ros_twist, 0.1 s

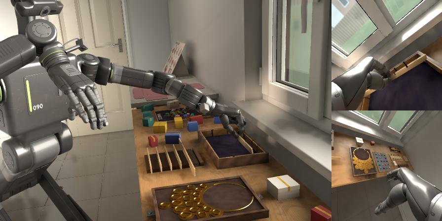R 486 -131 257, 0 0 -100, 100 0 0, 96, tips 15 -12 123, 21 106 124, 4 106 125, -13 107 122, -28 104 102. L 627 400 56, 23 21 -95, -68 -66 -31, 0, tips 16 -41 124, 23 -55 126, 7 -55 125, -10 -43 56, -22 -42 51. Base. Camera 1087 -567 466, -60 75 -28, 79 61 -8

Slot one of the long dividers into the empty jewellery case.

right_twist: {linear: {x: 0.000, y: 0.000, z: 0.000}, angular: {x: 0.00, y: 0.00, z: 0.00}}
right_gripper: {position: 0.096}
right_thumb: {thumb_x: 0.000, thumb_y: 0.000, thumb_z: 0.000}
right_index: {index_x: 0.000, index_y: 0.000, index_z: 0.000}
right_middle: {middle_x: 0.000, middle_y: 0.000, middle_z: 0.000}
right_ring: {ring_x: 0.000, ring_y: 0.000, ring_z: 0.000}
right_little: {little_x: 0.000, little_y: 0.000, little_z: 0.000}
left_twist: {linear: {x: -0.011, y: -0.003, z: -0.006}, angular: {x: -0.13, y: 0.12, z: -0.01}}
left_gripper: {position: 0.000}
left_thumb: {thumb_x: 0.000, thumb_y: 0.000, thumb_z: 0.000}
left_index: {index_x: 0.000, index_y: 0.000, index_z: 0.000}
left_middle: {middle_x: 0.000, middle_y: 0.000, middle_z: 0.000}
left_ring: {ring_x: 0.000, ring_y: 0.000, ring_z: 0.000}
left_little: {little_x: 0.000, little_y: 0.000, little_z: 0.000}
cmd_vel: {linear: {x: 0.000, y: 0.000}, angular: {z: 0.00}}
